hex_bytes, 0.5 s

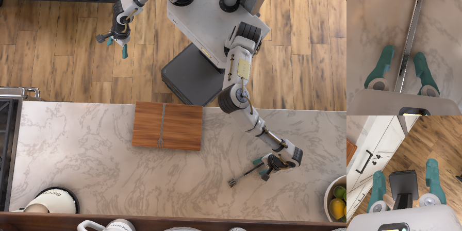R -221 1089 466, -27 91 -31, -76 0 65, 72. L 380 1227 -11, -36 91 -21, -50 0 87, 36. Camera 1243, 1 99 17, 100 -1 0

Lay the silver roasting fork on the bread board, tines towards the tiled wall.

7FD8037FE80080080000B7F680B805800800800FFF
